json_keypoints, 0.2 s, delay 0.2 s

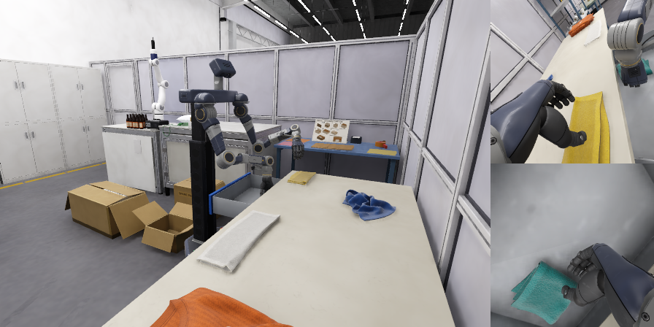R 395 -57 715, 9 -75 -66, 6 66 -75, 28, tips 15 25 124, 21 68 125, 4 68 125, -12 68 122, -28 70 109. L 507 220 933, 12 -24 -96, -42 87 -26, 61, tips 15 -9 124, 21 -84 125, 4 -84 125, -13 -85 122, -27 -87 109. Base. Camera 1049 -1475 1346, -47 85 -25, 88 48 1
{"right": {"points": [384.6, 32.9, 793.9, 393.9, -72.7, 732.9, 396.8, -41.0, 697.2], "thumb": [14.7, 25.4, 124.4], "index": [20.5, 68.3, 125.1], "middle": [3.8, 68.1, 125.3], "ring": [-12.3, 68.5, 121.9], "little": [-27.6, 70.1, 108.9]}, "left": {"points": [493.5, 248.8, 1049.0, 490.7, 255.2, 922.6, 524.2, 185.2, 943.9], "thumb": [15.0, -8.7, 124.4], "index": [20.9, -84.1, 125.0], "middle": [3.9, -84.4, 125.2], "ring": [-12.9, -84.7, 121.8], "little": [-27.4, -87.0, 108.9]}, "base": [0.0, 0.0, 0.000]}

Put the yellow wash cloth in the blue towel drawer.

{"right": {"points": [376.0, 24.2, 860.4, 387.2, -63.9, 776.2, 388.8, -24.4, 748.8], "thumb": [14.2, 24.6, 124.4], "index": [20.5, 68.2, 125.1], "middle": [3.7, 68.2, 125.4], "ring": [-12.2, 68.5, 121.9], "little": [-27.5, 70.2, 108.9]}, "left": {"points": [493.3, 247.7, 1049.4, 490.5, 254.4, 923.0, 524.0, 184.4, 944.2], "thumb": [15.0, -8.8, 124.4], "index": [20.9, -84.3, 125.0], "middle": [3.9, -84.5, 125.2], "ring": [-12.9, -84.8, 121.8]}}
